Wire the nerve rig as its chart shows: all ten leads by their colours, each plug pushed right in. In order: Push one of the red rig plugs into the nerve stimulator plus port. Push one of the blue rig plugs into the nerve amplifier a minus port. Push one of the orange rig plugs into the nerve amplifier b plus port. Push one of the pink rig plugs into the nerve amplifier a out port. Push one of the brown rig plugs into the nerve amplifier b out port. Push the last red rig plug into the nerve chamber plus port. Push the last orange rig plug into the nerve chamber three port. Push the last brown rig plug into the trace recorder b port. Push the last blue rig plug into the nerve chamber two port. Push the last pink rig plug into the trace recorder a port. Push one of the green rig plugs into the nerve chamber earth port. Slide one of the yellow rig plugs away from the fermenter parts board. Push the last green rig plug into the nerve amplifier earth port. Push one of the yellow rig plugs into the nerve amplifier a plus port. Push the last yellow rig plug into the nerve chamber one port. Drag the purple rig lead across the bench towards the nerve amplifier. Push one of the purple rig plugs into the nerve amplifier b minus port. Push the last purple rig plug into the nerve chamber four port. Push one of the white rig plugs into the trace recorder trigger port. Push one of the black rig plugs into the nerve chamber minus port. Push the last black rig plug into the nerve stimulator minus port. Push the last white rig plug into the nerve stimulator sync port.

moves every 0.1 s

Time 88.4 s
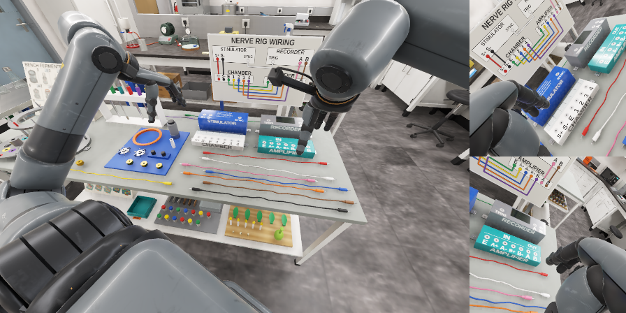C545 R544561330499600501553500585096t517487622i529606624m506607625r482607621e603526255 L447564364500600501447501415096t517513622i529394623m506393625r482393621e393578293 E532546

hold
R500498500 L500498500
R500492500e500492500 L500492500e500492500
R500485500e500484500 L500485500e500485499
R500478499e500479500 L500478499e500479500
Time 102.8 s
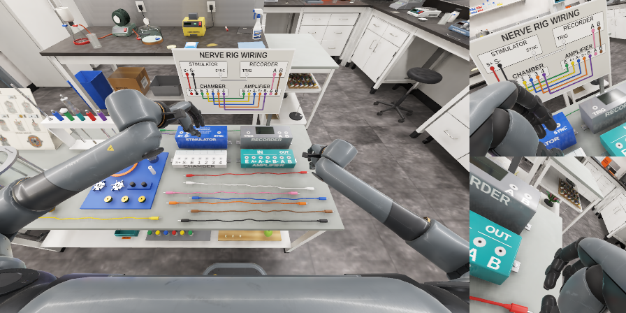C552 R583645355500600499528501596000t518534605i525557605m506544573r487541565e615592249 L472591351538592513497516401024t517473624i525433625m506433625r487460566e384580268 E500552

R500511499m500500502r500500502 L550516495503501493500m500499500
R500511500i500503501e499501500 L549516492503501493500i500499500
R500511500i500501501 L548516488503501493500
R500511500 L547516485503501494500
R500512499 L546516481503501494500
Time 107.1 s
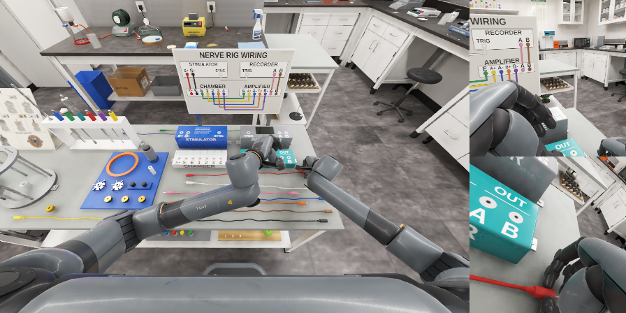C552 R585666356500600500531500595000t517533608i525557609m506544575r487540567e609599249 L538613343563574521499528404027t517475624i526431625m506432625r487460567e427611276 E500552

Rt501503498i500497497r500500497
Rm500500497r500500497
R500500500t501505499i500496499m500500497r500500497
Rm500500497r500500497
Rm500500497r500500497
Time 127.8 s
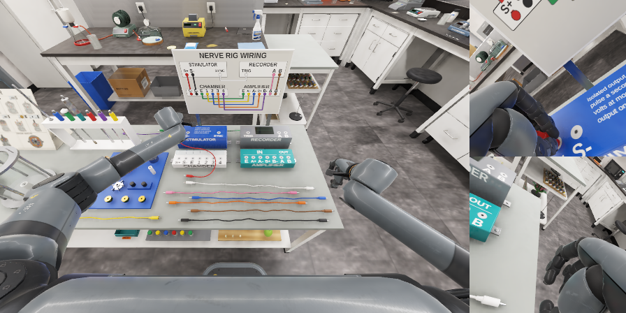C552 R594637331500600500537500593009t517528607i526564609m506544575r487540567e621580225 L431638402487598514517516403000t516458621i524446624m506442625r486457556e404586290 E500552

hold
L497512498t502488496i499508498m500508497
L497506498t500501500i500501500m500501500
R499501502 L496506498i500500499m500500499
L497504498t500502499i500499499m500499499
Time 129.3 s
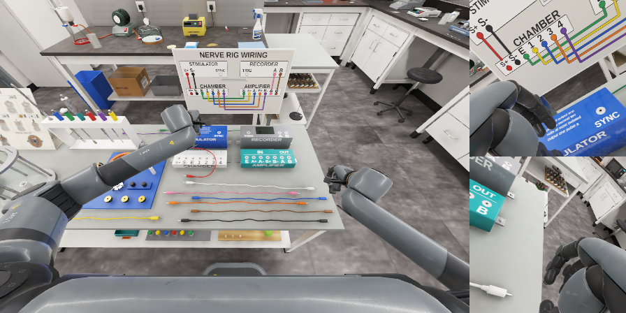C552 R595644328500600500537500593009t517528607i526564609m506544575r487540567e620582222 L459622384506598518511517402027t517475624i526431624m506431625r487459566e398586283 E500552

R500509497 L544496470501505491500e504512494
R500509497500499500500 L544496470501505492500e506513494
R500508498 L543496471502504492500e509514495
R500508498 L544496471502504491500e510515496
R500509497 L544497471501504491500e512515497
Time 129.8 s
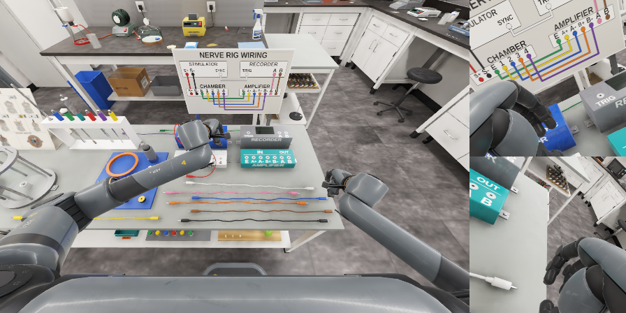C552 R595649327500600500537500593009t517528607i526564609m506544575r487540567e619584221 L483619368523595520506519402027t517475624i526431624m506431625r487460567e402594280 E500552

R500508497 L544496471501504491500
R501508497 L544496471502505491500
R501508497 L544496471502505492500
R500508497 L544495471502504492500e519515498
R500508498 L544496471501504491500e519514498
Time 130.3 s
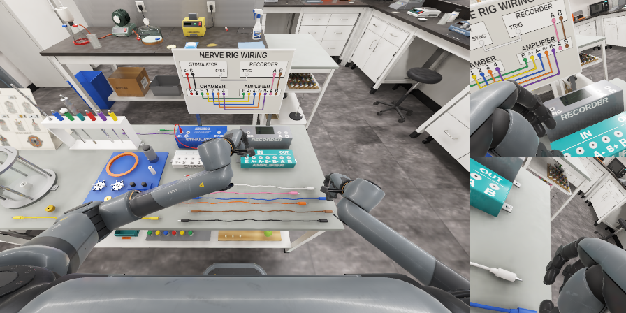C552 R595653325500600500537500593009t517528607i526564609m506544575r487540567e617586219 L508617353539590521502522402027t517475624i526431624m506431625r487460567e411602279 E500552

R500509498 L544496471501505491500e521515497
R501509497 L544496471502505491500e523515496
R501508497 L544496471502504491500e524514495
R500508497500499500500 L544496471502504491500e525513495
R500508497 L544496471502504491500e526512494
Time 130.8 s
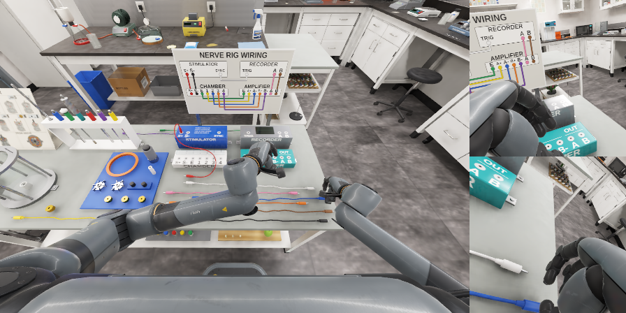C552 R595658324500600500536500593009t517528607i526564609m506544575r487540567e616587218 L533615337555581520498525403027t517475624i526431624m506431625r487460567e424610277 E500552

R501508497 L542497472502504492500e526511494
R500506498 L535497477501504493500
R500505498 L525498483501503495500
L512499491
L504499497500501499500
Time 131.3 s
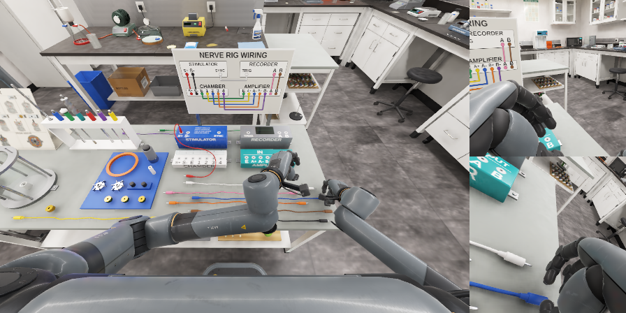C552 R595661323500600500536500593009t517528607i526564609m506544575r487540567e615588217 L549613326564575519495528404027t517475624i525431624m506431625r487460567e434614274 E500552

hold
L499500501
hold
hold
R500501500
R501503500
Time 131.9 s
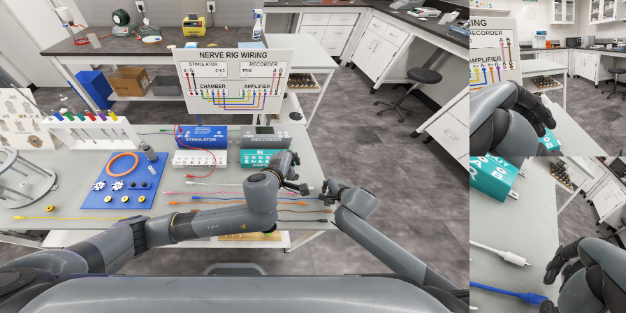C552 R596661323500600500536500593009t517528607i526564609m506544575r487540567e615588217 L549613326564575518495528404027t517475624i525431624m506431625r487460567e434614274 E500552

R501505500
R501506500
R501506500
R501505500
R500505500
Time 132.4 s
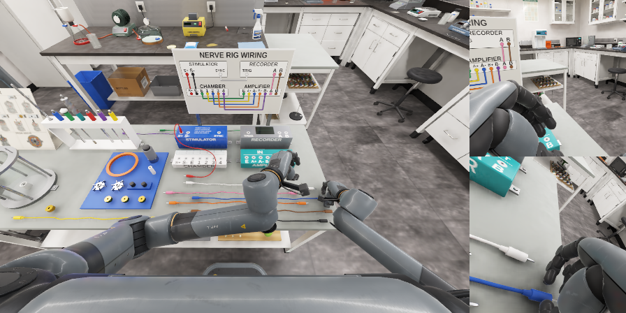C552 R596664323500600500536500593009t517528607i526564609m506544575r487540567e614590217 L549613326564575518495528404027t517475624i525431624m506431625r487460567e434614274 E500552

R500506500
R500506500
R499505500
R499505500
R500499499t500498500
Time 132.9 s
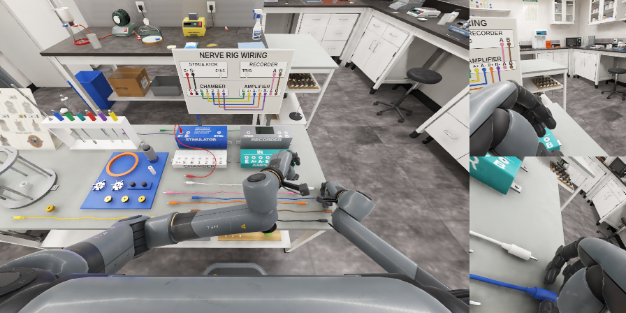C552 R596666324500600500536500593008t517529607i525563608m506544575r487540567e614591218 L549613326564575518495528404027t517475624i525431624m506431625r487460567e434614275 E500552

R501499499t500501499i500498499m500500499r500500499
Rt501504498i500494497m500500497r500500497
Rt501507498i500493497
Rt501506499m500500497r500500497
Rt500505499m500500497r500500497
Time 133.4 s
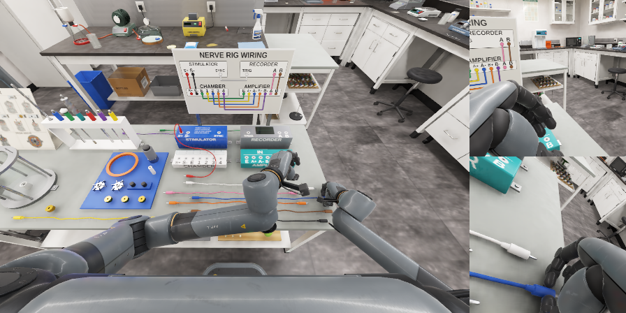C552 R596666323500600500536500593001t518534606i525558606m506544571r487540563e614591217 L549613326564575518495528404027t517475624i525431624m506431625r487460567e434614274 E500552

Rt500500501i500499501m500500497r500500497
Rt499499501m500500497r500500497
R500501500t500501500i500497499m500500497r500500497
Ri500498499m500500497
Rt501504499i500496499m500500497r500501498
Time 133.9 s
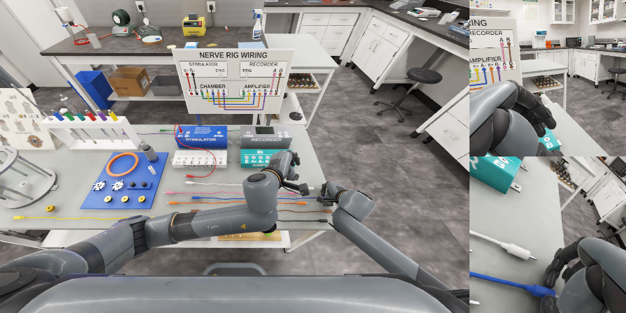C552 R596666323500600500536500593000t518534606i525557607m506544566r487540559e614591217 L549613326564575518495528404027t517475624i525431624m506431625r487460567e434614274 E500552

R500502499t500504499r500501498
Rm500501498
Ri500496499r500501499
R500501500
Rr500501499
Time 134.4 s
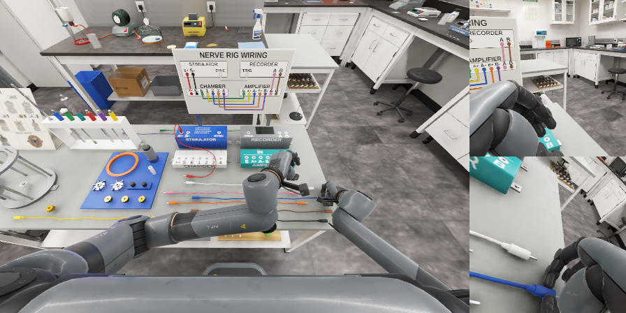C552 R596666323500600500536500593000t517534606i525556608m506545564r487542557e614591217 L549613326564575518495528404027t517475624i525431624m506431625r487460567e434614274 E500552

hold
hold
R500491499t501504499i499495497
R499479500500500501500t502507498i500492496r500500501
R495467501499500504500t502508497
R491462501496500508500t501509497i499491495
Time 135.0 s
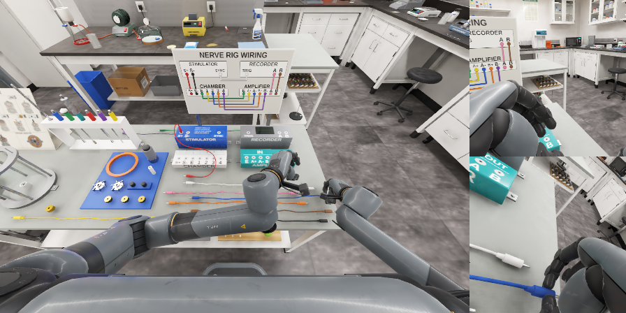C552 R596660323499600500536501593000t517535606i525556608m506545564r486542557e616587217 L549613326564575518495528404027t517475624i525431624m506431625r487460567e434614274 E500552

R486467502494499512500
R483476503493499515500t502509497r500500499
R482483503493500516500i499490494
R482486503493500516500e508487512
R482488502493499516500
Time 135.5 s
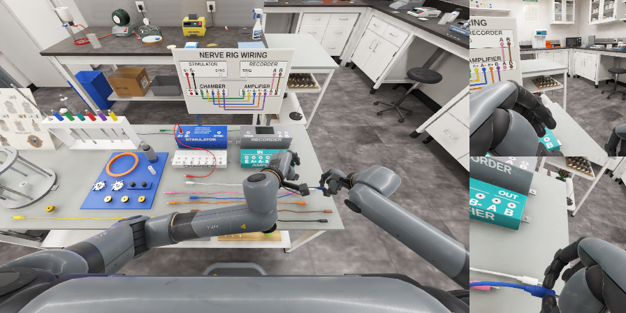C552 R586645324472595488532522592000t517535607i525556609m506545564r486542556e622578222 L549613326564575518495528404027t517475624i525431624m506431625r487460567e434614274 E500552

R482488502494499516500
R481489502493500516500
R482489503493500517500
R482489503493499517500
R481489503493499516500
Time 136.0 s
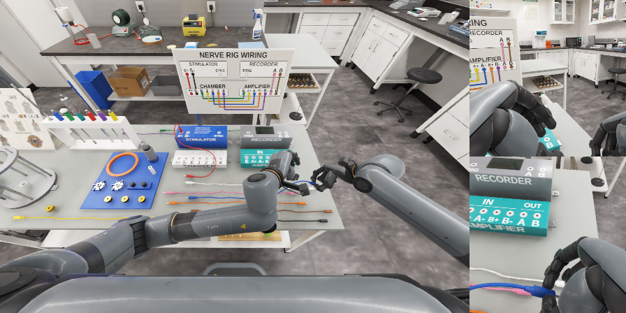C552 R576639325447582477522539589000t517535607i525556609m506545564r486542556e623577227 L549613326564575518495528404027t517475624i525431624m506431625r487460567e434614274 E500552

R481490502493500516500
R482490502494500516500
R485492501495499513500
R489494501496500509500 L502503500
R495497501498500505500 L515517499
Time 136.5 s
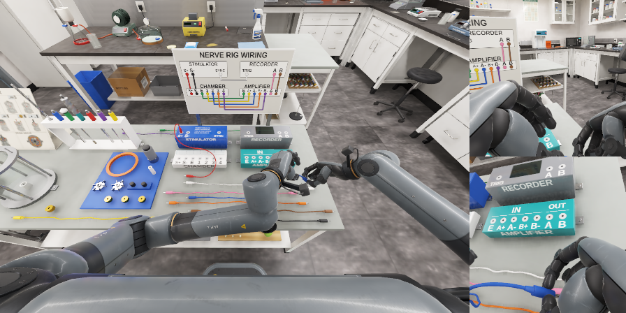C552 R566633325428562469509553584000t517535607i525556609m506545564r486542556e622581231 L549613326564575518495528404027t517475624i525431624m506431625r487460567e434614274 E500552

R498499500 L527529498
R500500500 L521522498
L508508499
hold
hold
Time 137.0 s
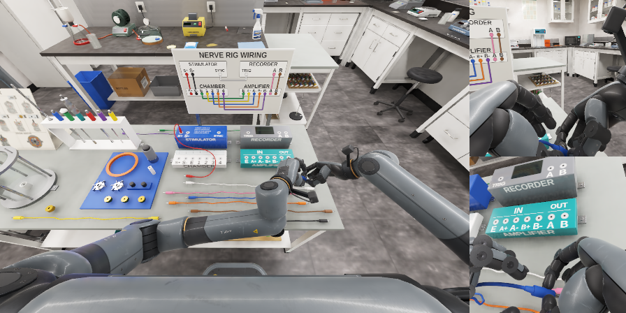C552 R565633325426559468507554584000t517535607i525556609m506545564r486542556e621582232 L557622326564575518495528404027t517475624i525431624m506431625r487460567e440616272 E500552

hold
hold
L504507502497503498500
L507515503495505496500e497498503
L508515501496503497500
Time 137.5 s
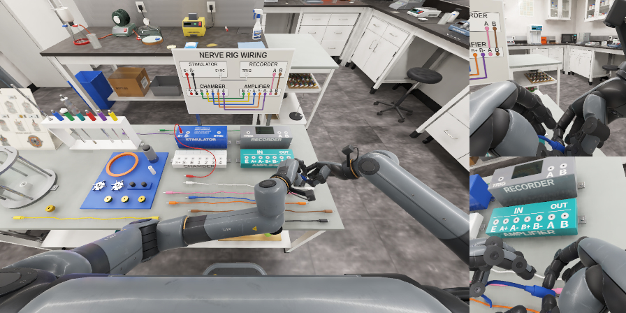C552 R565633325426559468507554584000t517535607i525556609m506545564r486542556e621582232 L558625326567573513492524403027t517475624i525431624m506431625r487460567e440615273 E500552

L509511499
L507506498
hold
hold
hold
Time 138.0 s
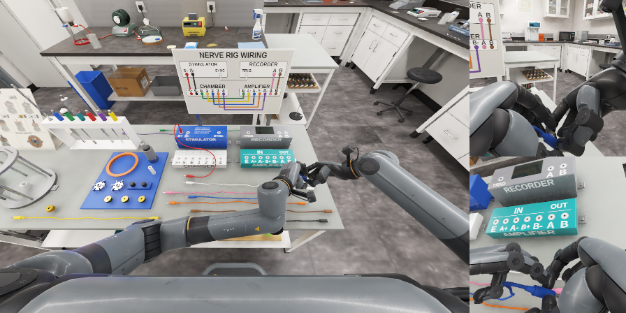C552 R565633325426559468507554584000t517535607i525556609m506545564r486542556e621582232 L561628326567573512492523403027t517475624i525431624m506431625r487460567e441616273 E500552

Lt500497500i500502500m500503500
Lt500495500i500504500m500506500
Lt500495500i500504500
Lt500495500i500504500m500506500
Lt500496500i500504500m500506500
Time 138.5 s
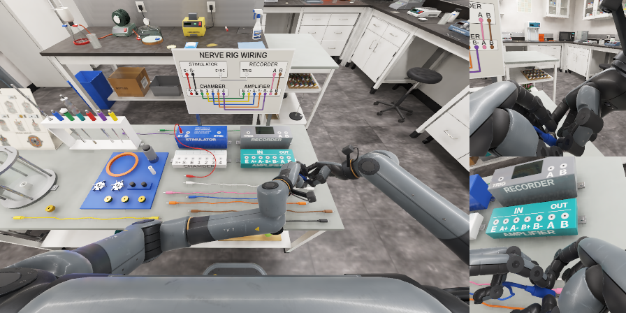C552 R565633325426559468507554584000t517535607i525556609m506545564r486542556e621582232 L561628326567573511492523403018t517470624i525435624m506436625r487460567e442616273 E500552

Rt503508497i499489492 Lt500496500i500504500m500506500
Lt500495500i500504500m500506499
Lt500499500i500504500m500501499
Li500504500
Li500505500
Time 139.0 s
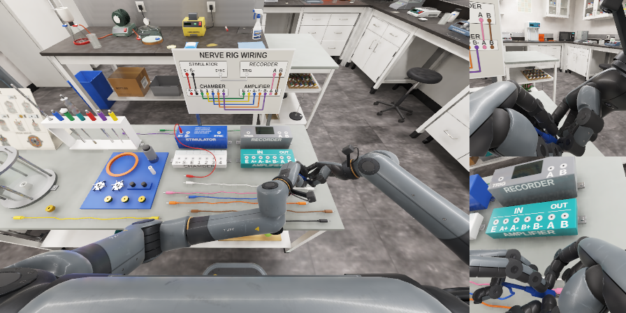C552 R565633325426559468507554584000t517535607i525556609m506545564r486542556e621582231 L561628326567573511492523403010t517467624i525441625m506441625r487460567e442616273 E500552

Lt501491498i500503499m500505499r500500499
Lt502481494i499507497m500510496r500500497
Lt503471488i499512494m500514493
Lt504472487i499513494m500514492r500500497
Lm500514493r500500497
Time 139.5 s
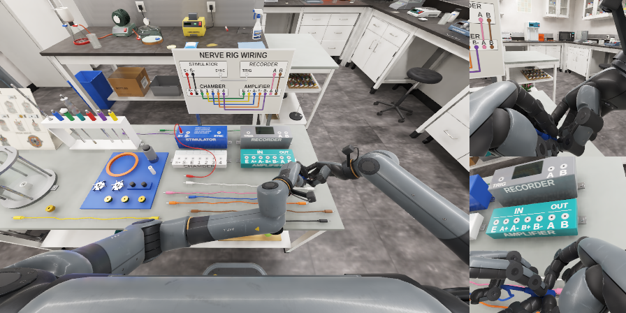C552 R565633325426559468507554584000t517535607i525556609m506545564r486542556e621582232 L561628326567573511492523403001t516461622i524444624m506443624r487459563e442616273 E500552

Lt504474488i499512495r500500497
Lr500500497
Lt503480492i499509497m500511495r500500497
Lt503482493i499508497m500510496
Lr500499498
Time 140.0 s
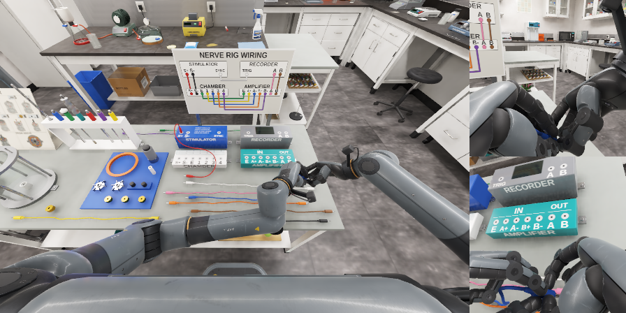C552 R565633325426559468507554584000t517535607i525556609m506545564r486542556e621582232 L561628326567573511492523403001t516461623i524444624m506443625r487459559e442616273 E500552

hold
Rt503506498i500492495
Rt501502500i500498499 Lr500499499
Rt500499500i500501500
Rt500498500i500501500
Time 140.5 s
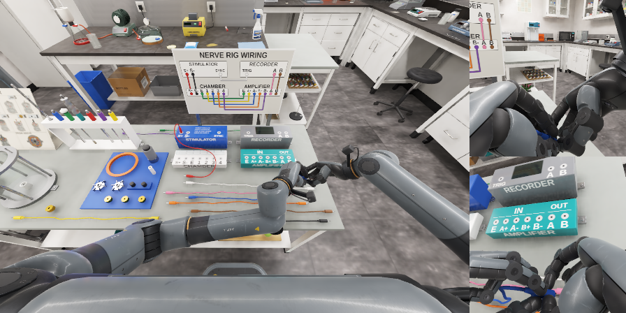C552 R565633325426559468507554584000t517535607i525557609m506545564r486542556e621582232 L561628326567573511492523403001t516461623i524444624m506443625r487458557e442616273 E500552

Rt500497500i500502500 Lt503478491i499510496m500512494r500499499
Rt500497500i500503500 Lt503477490i499511496
Rt501494501i501507500m500499502r500499502
Rt501493501i501505500m500500506r500499505 Lt503481493i499509497m500511495
Rt501493501m500500506r500497506
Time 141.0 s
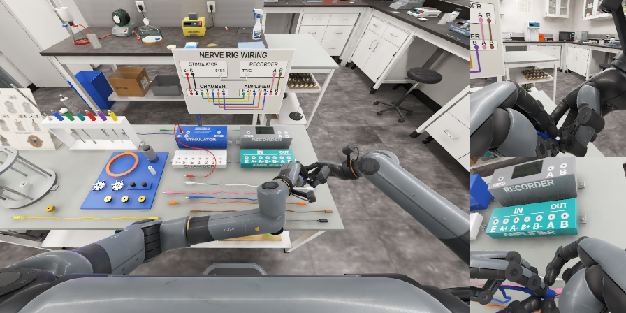C552 R565633325426559468507554584006t517531606i525562609m506544565r487542557e621582232 L561628326567573511492523403001t516461623i524444624m506443625r486457556e442616273 E500552

Rt501494501m500500506r500498506 Lt503478491i499510496m500512494
Rt501496502m500500505r500500505 Lt504475489i499512495m500514493
R500499500t501497501m500499504r500501504 Lt504472487i499514494m500515492
R501498501m500500503
R508493503
